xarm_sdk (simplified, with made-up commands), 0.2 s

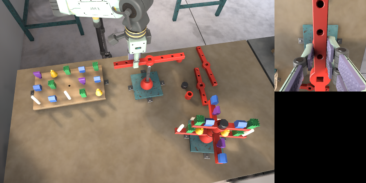R 712 37 208, 0 0 -100, -100 -6 0, 20. Camera 1126 -23 776, -45 8 -89, 13 99 2
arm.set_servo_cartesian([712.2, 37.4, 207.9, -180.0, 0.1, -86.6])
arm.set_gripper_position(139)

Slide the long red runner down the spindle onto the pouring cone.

arm.set_servo_cartesian([711.9, 38.3, 195.9, -180.0, 0.2, -86.7])
arm.set_gripper_position(1)
